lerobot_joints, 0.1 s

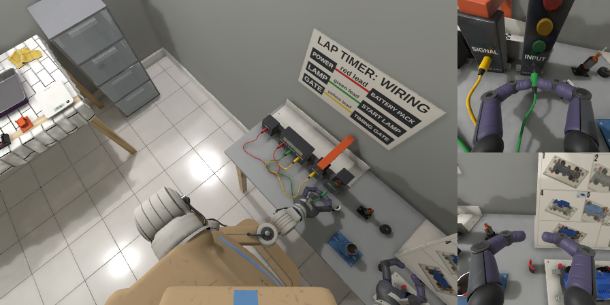R joints 2 31 -56 124 60 -37 92, 437 -239 140, 95 0 -31, -1 -100 0, 24, tips 0 -21 130, 0 20 130. L joints -2 -7 -39 90 34 -23 98, 465 64 37, 89 -13 -43, -2 -97 25, 6, tips 0 13 130, 0 -10 130. Torso joints 537. Base. Camera 129 124 917, 18 34 -92, 76 -64 -9
{"right_j1.pos": 1.8, "right_j2.pos": 31.1, "right_j3.pos": -55.6, "right_j4.pos": 124.2, "right_j5.pos": 60.1, "right_j6.pos": -37.5, "right_j7.pos": 92.2, "right_grip.pos": 19, "right_thumb_x.pos": 0.0, "right_thumb_y.pos": -20.6, "right_thumb_z.pos": 130.3, "right_index_x.pos": 0.0, "right_index_y.pos": 20.1, "right_index_z.pos": 130.5, "left_j1.pos": -2.3, "left_j2.pos": -7.0, "left_j3.pos": -39.0, "left_j4.pos": 89.9, "left_j5.pos": 34.1, "left_j6.pos": -22.9, "left_j7.pos": 98.1, "left_grip.pos": 5, "left_thumb_x.pos": 0.0, "left_thumb_y.pos": 12.6, "left_thumb_z.pos": 129.8, "left_index_x.pos": 0.0, "left_index_y.pos": -10.1, "left_index_z.pos": 130.4, "t1.pos": 537.2, "forward.pos": 0.0, "left.pos": 0.0, "turn_left.pos": 0.0}

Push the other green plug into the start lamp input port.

{"right_j1.pos": 1.8, "right_j2.pos": 31.1, "right_j3.pos": -55.6, "right_j4.pos": 124.2, "right_j5.pos": 60.1, "right_j6.pos": -37.5, "right_j7.pos": 92.1, "right_grip.pos": 19, "right_thumb_x.pos": 0.0, "right_thumb_y.pos": -20.7, "right_thumb_z.pos": 130.3, "right_index_x.pos": 0.0, "right_index_y.pos": 20.3, "right_index_z.pos": 130.4, "left_j1.pos": -1.5, "left_j2.pos": -8.3, "left_j3.pos": -38.7, "left_j4.pos": 89.6, "left_j5.pos": 35.5, "left_j6.pos": -24.9, "left_j7.pos": 96.8, "left_grip.pos": 0, "left_thumb_x.pos": 0.0, "left_thumb_y.pos": 4.4, "left_thumb_z.pos": 124.8, "left_index_x.pos": 0.0, "left_index_y.pos": 1.9, "left_index_z.pos": 123.4, "t1.pos": 537.2, "forward.pos": 0.0, "left.pos": 0.0, "turn_left.pos": 0.0}
